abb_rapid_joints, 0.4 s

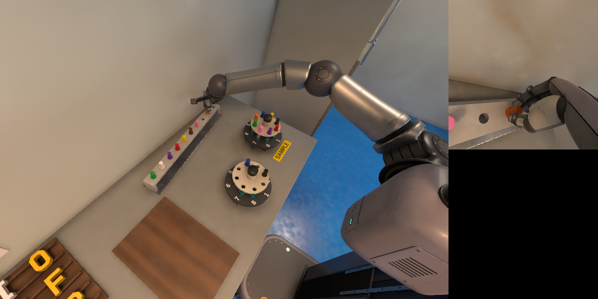R joints 106 16 40 54 -88 -55 83, 686 -190 73, 0 0 -100, 76 -65 0, 8, tips 13 28 105, 20 48 106, 5 49 106, -8 34 56. Torso joints 770. Base. Camera 304 323 630, 30 -54 -79, -82 -57 8
MoveAbsJ [106.2,16.0,40.2,54.0,-88.2,-55.0,82.7], vmax, fine, tool0;
g_MoveTo 8.1;
Set_thumb [12.7,27.9,104.7];
Set_index [20.3,48.3,105.8];
Set_middle [5.4,49.0,105.6];
Set_ring [-8.4,34.0,55.6];
Set_torso [770.1];
Set_base [0.0,0.0,0.0];

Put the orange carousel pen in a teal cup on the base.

MoveAbsJ [109.5,16.6,40.6,55.3,-86.8,-57.0,81.1], vmax, fine, tool0;
g_MoveTo 0.0;
Set_thumb [13.6,36.6,102.0];
Set_index [19.6,45.1,104.6];
Set_middle [5.4,45.9,104.4];
Set_ring [-8.4,34.0,53.6];
Set_base [-0.1,0.1,0.0];
